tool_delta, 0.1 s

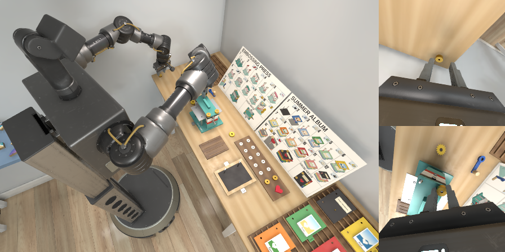R 58 879 791, 0 100 0, 43 0 90, 22. L -233 964 1075, -22 94 26, -76 0 -65, 38. Base. Camera 1027, -3 84 54, 100 4 0

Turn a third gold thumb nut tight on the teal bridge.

R500500499500500562492 L500500500 B500500500
